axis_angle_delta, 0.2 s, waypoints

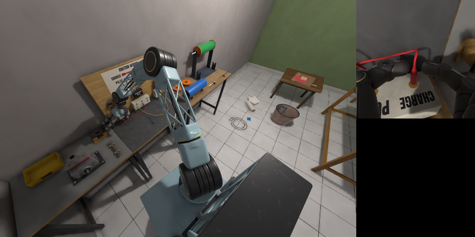R 826 135 42, 15 30 -94, -15 95 28, 19, tips 0 -22 158, 30 124 157, 0 20 160, -30 123 159. Base. Camera 1 155 829, 52 -41 -75, -62 -78 0

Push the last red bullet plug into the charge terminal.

position: 0.0 -0.1 -0.1; rotation: -0.13 0.87 0.47 0.1; gripper: 1.0; thumb: 0.0 0.5 0.0; index: 0.0 -0.1 0.0; middle: 0.0 -0.5 0.0; ring: 0.0 0.1 -0.2
base: 0.0 0.0 0.0
